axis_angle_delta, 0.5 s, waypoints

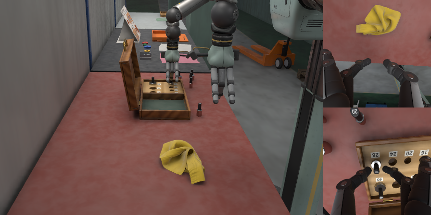R 549 -295 73, 1 5 -100, 0 100 5, 24, tips 0 -22 145, 23 95 135, 0 20 146, -23 93 137. L 450 419 258, 0 0 -100, 0 -100 0, 28, tips 0 24 145, 23 -101 131, 0 -22 147, -23 -101 131. Base. Camera 654 1370 611, -3 -92 -40, -100 2 2

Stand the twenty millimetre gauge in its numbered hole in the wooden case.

right position: -3.2 -0.8 4.5; rotation: 0.80 0.01 0.60 0.3; gripper: 2.7; thumb: 0.0 -0.1 0.0; index: 0.0 0.7 -0.6; middle: 0.0 0.2 0.0; ring: 0.0 0.8 -0.6
left position: 0.0 0.0 0.0; rotation: 0.99 0.06 0.14 0.1; gripper: 2.8; thumb: 0.0 0.0 -0.1; index: 0.0 -0.2 -0.2; middle: 0.0 0.0 0.0; ring: 0.0 -0.2 -0.2
base: 0.0 0.0 0.0
